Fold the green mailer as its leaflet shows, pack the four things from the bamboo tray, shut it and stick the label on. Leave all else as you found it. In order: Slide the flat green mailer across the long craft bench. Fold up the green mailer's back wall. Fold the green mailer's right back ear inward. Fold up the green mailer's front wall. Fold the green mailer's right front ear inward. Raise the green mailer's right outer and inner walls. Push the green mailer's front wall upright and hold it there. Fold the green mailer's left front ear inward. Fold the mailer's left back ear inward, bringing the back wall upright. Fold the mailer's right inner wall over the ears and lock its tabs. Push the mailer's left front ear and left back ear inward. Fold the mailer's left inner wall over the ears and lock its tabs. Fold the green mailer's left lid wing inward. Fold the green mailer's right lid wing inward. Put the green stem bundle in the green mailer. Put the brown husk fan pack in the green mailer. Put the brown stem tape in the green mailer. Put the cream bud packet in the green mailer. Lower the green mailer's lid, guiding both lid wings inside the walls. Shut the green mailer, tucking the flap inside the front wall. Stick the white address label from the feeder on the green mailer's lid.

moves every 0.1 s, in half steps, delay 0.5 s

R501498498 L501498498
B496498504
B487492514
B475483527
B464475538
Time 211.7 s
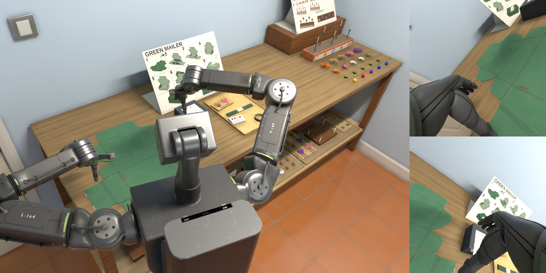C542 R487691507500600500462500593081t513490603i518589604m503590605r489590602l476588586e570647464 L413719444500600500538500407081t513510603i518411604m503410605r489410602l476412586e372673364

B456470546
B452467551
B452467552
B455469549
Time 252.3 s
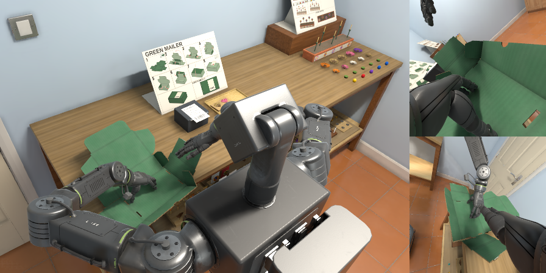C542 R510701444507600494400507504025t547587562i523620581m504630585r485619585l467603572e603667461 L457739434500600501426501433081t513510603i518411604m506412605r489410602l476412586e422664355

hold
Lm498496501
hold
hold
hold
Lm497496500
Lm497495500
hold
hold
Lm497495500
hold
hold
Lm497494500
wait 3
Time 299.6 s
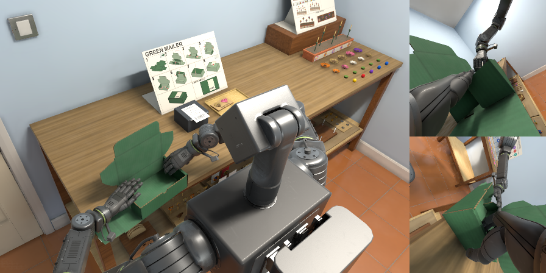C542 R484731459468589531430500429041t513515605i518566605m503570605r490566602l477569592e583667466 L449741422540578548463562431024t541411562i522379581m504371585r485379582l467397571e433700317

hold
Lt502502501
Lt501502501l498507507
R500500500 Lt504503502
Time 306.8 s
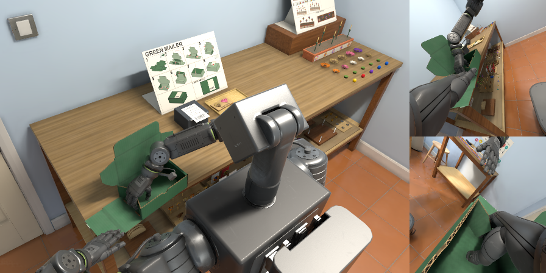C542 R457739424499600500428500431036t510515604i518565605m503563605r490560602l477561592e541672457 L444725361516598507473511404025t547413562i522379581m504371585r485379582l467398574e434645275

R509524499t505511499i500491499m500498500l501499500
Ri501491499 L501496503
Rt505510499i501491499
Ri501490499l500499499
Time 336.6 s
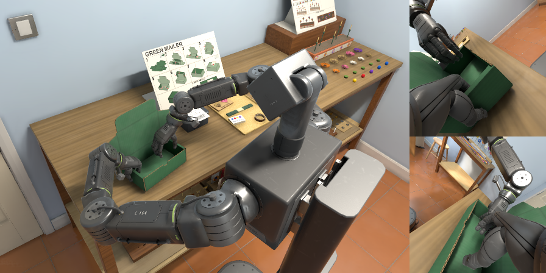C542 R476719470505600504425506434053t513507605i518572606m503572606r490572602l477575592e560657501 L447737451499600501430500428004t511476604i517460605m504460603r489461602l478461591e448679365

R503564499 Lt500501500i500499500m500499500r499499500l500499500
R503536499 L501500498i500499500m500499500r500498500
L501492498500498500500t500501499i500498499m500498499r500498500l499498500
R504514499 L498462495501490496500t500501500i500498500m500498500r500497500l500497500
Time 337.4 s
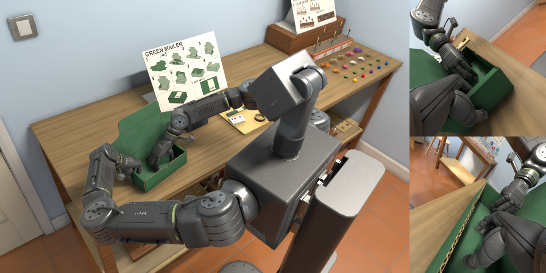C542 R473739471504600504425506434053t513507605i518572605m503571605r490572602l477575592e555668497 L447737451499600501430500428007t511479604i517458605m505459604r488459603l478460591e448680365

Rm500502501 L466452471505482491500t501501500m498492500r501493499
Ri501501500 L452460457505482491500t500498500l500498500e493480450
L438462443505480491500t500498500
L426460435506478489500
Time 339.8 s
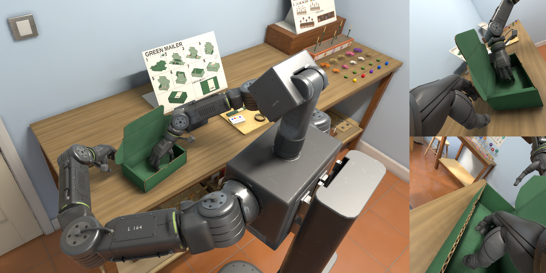C542 R473739471503600504425505434053t513507605i517572606m504572605r490572602l477575592e556669497 L433712443516596522482524405036t512486604i516438605m503437605r489436603l477434592e445673341

L474484426496502505500t500502500i501495500m500497500r501498500l500497500
L511496429495502509500t500508500i501489499m500491500r501492500l500492500
R504508501i502504500 L558506440493500512500i500491499l500494500
R506480502 L578512461493500512500i499496500l500497500
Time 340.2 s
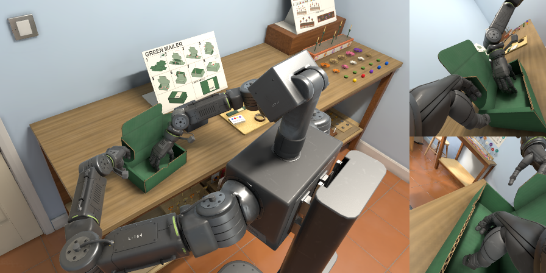C542 R473739471503600504425505434053t513507605i517572605m504572605r490572602l477575592e556669497 L442712446513593534488536407036t512486604i518437606m503437605r489436603l477434592e446674338

R508446503501502498500m499504501 L576512483492500510500l500498500
R510416508499502502500i500499500 L567510516487506506500
R519402513496504505500i499497500m501497500e536452524 L565508543483510506500
R524400517493504506500m501496499e540454523 L568508570477514504500
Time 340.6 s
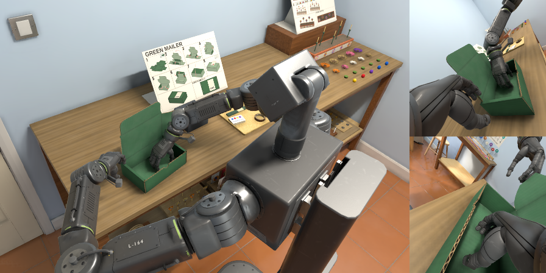C542 R473739471503600504425505434053t513507605i517572605m503572605r490572602l477575592e556669497 L440710435511594533487535407043t512488604i519431605m503433605r490433603l477430592e447670328

R526406522493506506500t500502500i499498500m501498499r500497500l500497500e541456521 L569512585475516506500
R532430546491506507500t500504500i499493500m501495500r500495500l500494500e554480520 L553516594469518508500
R541458573489508507500i500495500m500495500e561496518 L535520596468522512500
R548478594488508509500t500503500i500496500m500495500r500495500l500495500 L519524592468522512500
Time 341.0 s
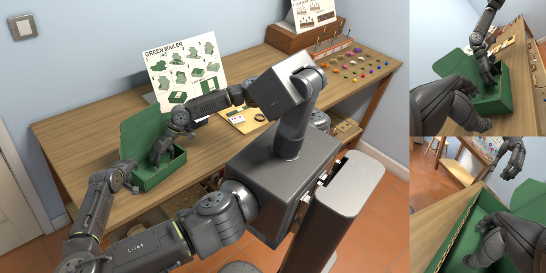C542 R474730472503600504424505435057t513507605i519575605m502576606r490572602l477575592e559663500 L453712431505596527483528405053t512493604i518427605m503428605r490428603l477425592e448669326

R550486601488508509500t500504500i500495500m500495500r500496500 L514530584470522512500
R549488603488508509500i500496500m500495500 L508542560478516509500
R550488601489510507500t499500500i500499500m500499500 L505560534
R551488600489510507500t500511498i500494499m500496499 L502588513
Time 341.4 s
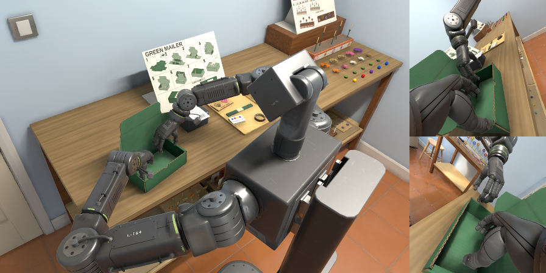C542 R477717476500600500422500437051t513508605i518571605m503572605r490570602l477571592e566658503 L462715443504599514475514404053t512493604i518427605m503428605r490428603l477425592e445672342

R543488597489510507500t500502500i500499500m500499500e527508501 L501606503e519544513
R507492592488512504500t501509498i500495499m500497499e482508498 L501596498
R465494583489516500500t500497500i500502500m500501500e437506492 L499570497
R444496565490516498500e413508487 L499538497
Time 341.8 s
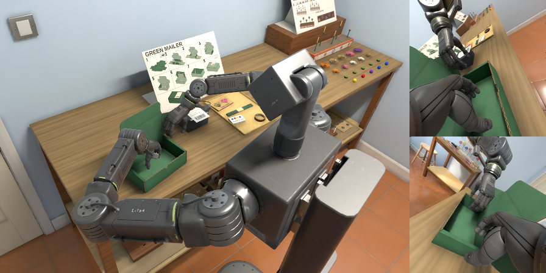C542 R486713495494600492419491442039t513513605i518564606m503565605r490565602l477566592e580661506 L464721458498600494462494408053t512493604i518427605m503428605r490428603l477425592e446673367

R442496547491516497500e414502484
R451496523491512495500e425504483
R460498500490510492500e442502485 Lm500499501
R466498477489508490500 Li499499500
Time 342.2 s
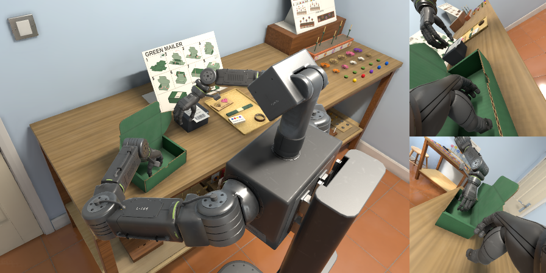C542 R492711509490599487417484447032t513518604i518562605m503563605r490564602l477566592e583662506 L465736459498600493461493408053t512493604i518427605m503428605r490428603l477426592e448679369

R476500461488508491500
R495500456493508495500
R515500452499508502500
R535504445506510513500
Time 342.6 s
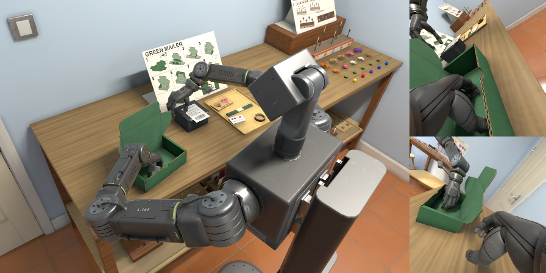C542 R483711519490598481412482456036t513516604i518563605m503564605r490564602l477566592e570663504 L465739460498600495461495408053t512493604i518428605m503428605r490428603l477426592e449680369

R543508435509514522500 Li499498501
R535510428507516526500e600502511
R520510422506516525500 Lm500498501
R496504424499514525500
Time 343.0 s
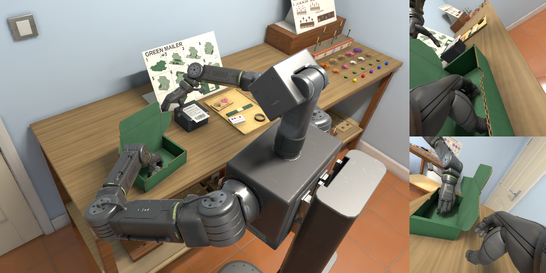C542 R479711514494597475409484461036t513515604i518563605m503564605r490564602l477566592e566663503 L465739460498600496461495408053t512493604i518428605m503428605r490428603l477426592e449680368

R482498432495512524500i501503501 Li499497500m500497501
R502492467
R534486506500502506500 Li499496500
R560484535503498499500i501503500
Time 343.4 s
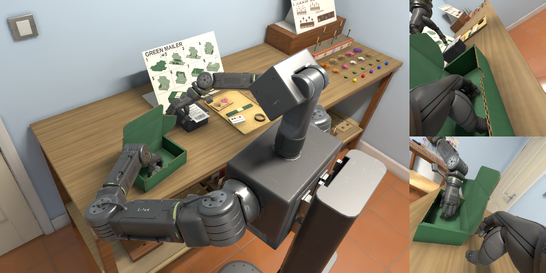C542 R484712504483597481408477467035t513515604i517562605m503564605r490564602l477566592e583663506 L465739460498600496461495408052t512493604i518429605m503429605r490428603l477426592e449680368

R569484544504498495500i501502500 L499506497
R566494548507510492500 L499470497
R561504550510524489500e555464497 L499428496
R557508549514534486500i500499499 L502398488505496498500i500500499
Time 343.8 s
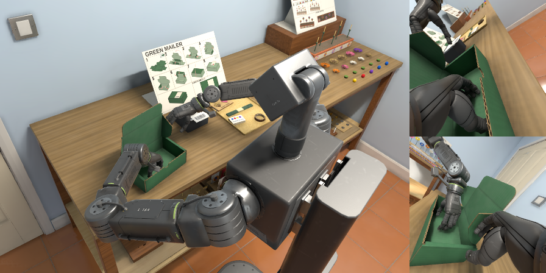C542 R484712494468593482410464475036t513515604i517563606m503564605r490564602l477566592e592664506 L465739460498600496461495408053t512493604i518428606m503428605r490428603l477426592e449680368

R554508543514536486500 L506396479515492495500i501502499m500501499
R538504529510528491500i499499500 L506428479i501502500m500502499
hold
hold
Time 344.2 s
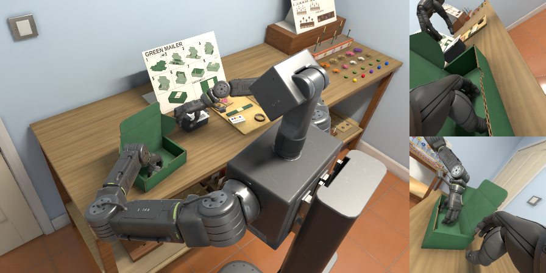C542 R495710502470594486408467476037t513515604i518565606m503564605r490564602l477566592e602661505 L464737460498600495462494408055t512493604i517425606m503426606r490428603l477426592e448679368

hold
hold
hold
hold
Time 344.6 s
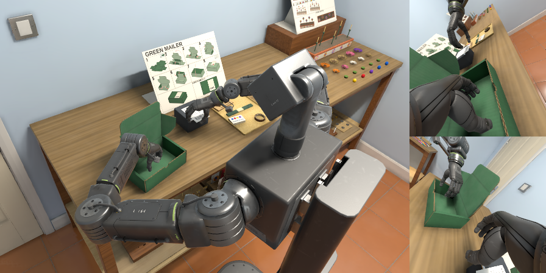C542 R503712509475597497404475492036t513515604i518564605m503564605r490564602l477566592e608656504 L465722457500600501465500407054t512494604i518427605m503427605r490428603l477426592e445674362

hold
R501500496 L499498496
R499500496501500498500
hold
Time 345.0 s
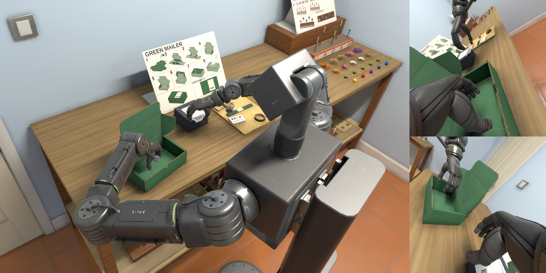C542 R503712510475597498403475493036t513515604i517564605m503564605r490564602l477566592e608656504 L465721457500600501465501406054t512494604i518427605m503428605r490428603l477426592e445674362

L501500496
R501498496 L501500496
hold
hold
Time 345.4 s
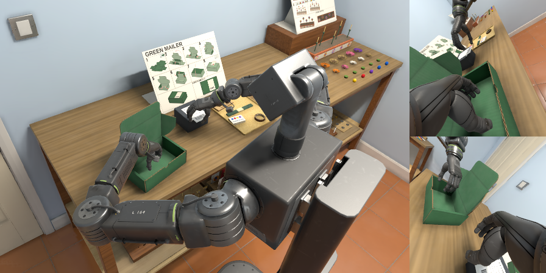C542 R503712509475597498403475493036t513515604i517564605m503564605r490564602l477566592e608656504 L465721457500600501465501406054t512494604i518427605m503428605r490428603l477426592e445674362

R525500524499514497500t500499500i500501500m500501500r500501500 L501482481510494497500
R549502552498528495500 L500468464519490494500
R569504572496538492500 L494466440524482492500
R574504578497540490500 L488474421524478492500
R575504581495542490500 L478486403525474494500
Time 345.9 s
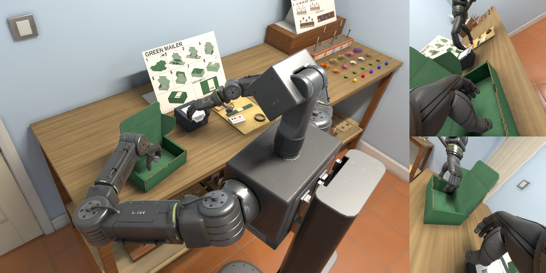C542 R503712509476597498403476493036t513515604i517564605m503564605r490564602l477566592e608656504 L465721457500600501465501406054t512494604i518427605m503428605r490428603l477426592e445674362

R572504582495542490500 L470492391525470494500
R574504583495542490500 L458494389523464496500
R575504581498542489500 L446492393518460496500
R575504581498542489500 L438494401513460498500
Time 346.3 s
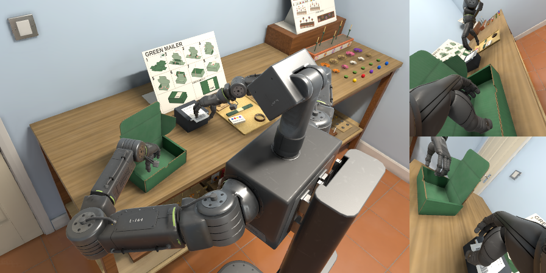C542 R513713520480598500403480512038t513514604i517565605m503565605r490565602l477566592e615655502 L464716449503599513473513405053t512494604i518427605m503428605r490428603l477426592e445674348

R574506583498542489500 L437494411513462500500
R574506583497542490500 L440494431513464500500
R574506583497544490500 L445494452515466501500
R574504583495544490500 L448496479516466504500
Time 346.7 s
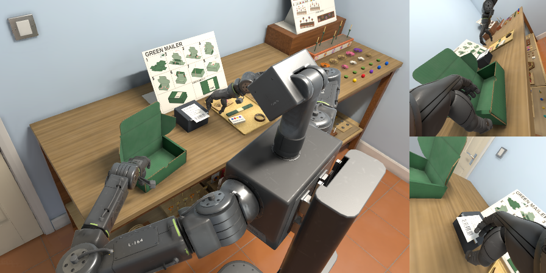C542 R524714532485599501407485533038t513514604i517565605m503565605r490565602l477566592e620654500 L459715434502597526490526404053t512494604i518427605m503428605r490428603l477426592e447672329

R574504583495542490500e497496503 L448496498519466505500
R574506583495542490500e492494504 L446494514523464506500
R570504577497540490500e487494506 L449494517523464506500e505540510
R548502554499528491500 L463494514517474506500e502532513
